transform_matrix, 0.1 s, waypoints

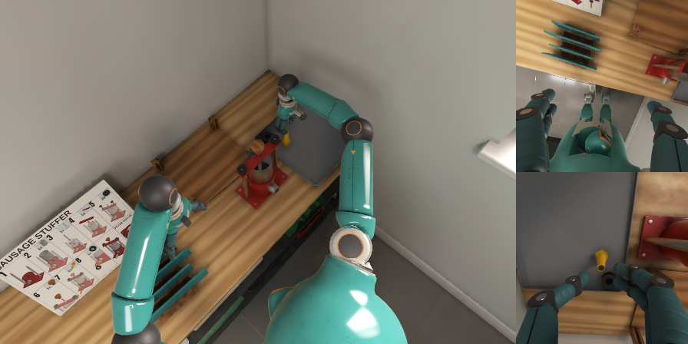R 476 -613 951, 0 0 -100, 9 100 0, 33, tips 0 -26 145, 12 24 146, -12 24 146. L 439 -30 1227, 0 0 -100, 0 -100 0, 126, tips 0 75 145, 12 -74 147, -12 -74 147. Base. Camera 90 81 2076, 29 -36 -88, -84 -54 -6
right matrix: -0.996 0.087 -0.001 0.476 0.087 0.996 0.000 -0.613 0.001 0.000 -1.000 0.951; gripper: 0.033; thumb: 0.000 -0.026 0.145; index: 0.012 0.024 0.146; middle: -0.012 0.024 0.146
left matrix: 1.000 0.002 -0.001 0.439 0.002 -1.000 -0.002 -0.030 -0.001 0.002 -1.000 1.227; gripper: 0.126; thumb: 0.000 0.075 0.145; index: 0.012 -0.074 0.147; middle: -0.012 -0.074 0.147
base: 0.000 0.000 0.000

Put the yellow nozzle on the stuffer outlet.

right matrix: -0.996 0.085 0.000 0.477 0.085 0.996 0.000 -0.616 0.000 0.000 -1.000 0.929; index: 0.012 0.024 0.147; middle: -0.012 0.024 0.147
left matrix: 1.000 0.001 0.000 0.438 0.001 -1.000 -0.001 -0.030 0.000 0.001 -1.000 1.227
